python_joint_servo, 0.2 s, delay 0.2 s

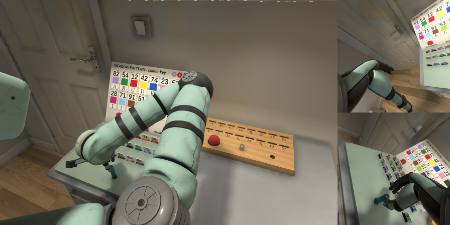R joints 108 58 -95 140 84 -101 148, 426 -103 96, 0 0 -100, 100 -7 0, 26, tips 13 20 105, 20 58 105, 6 59 106. L joints 149 70 -95 121 -115 103 -122, 446 124 344, 0 0 -100, -98 -19 0, 81, tips 13 10 103, 18 -89 104, 3 -90 105. Torso joints 163. Base. Camera -72 -242 639, 80 -12 -59, -18 -98 -5
right.servo_j([1.891, 1.004, -1.653, 2.439, 1.468, -1.770, 2.583])
right.gripper.move(0.026)
right.move_thumb(0.013, 0.020, 0.105)
right.move_index(0.020, 0.058, 0.105)
right.move_middle(0.006, 0.059, 0.106)
left.servo_j([2.596, 1.222, -1.652, 2.115, -1.999, 1.795, -2.137])
left.gripper.move(0.081)
left.move_thumb(0.013, 0.010, 0.103)
left.move_index(0.018, -0.089, 0.104)
left.move_middle(0.003, -0.090, 0.105)
torso.move(0.163)
base.move(0.000, 0.000, 0.000)

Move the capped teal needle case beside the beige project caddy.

right.servo_j([1.856, 0.986, -1.671, 2.431, 1.421, -1.773, 2.598])
right.move_thumb(0.013, 0.021, 0.104)
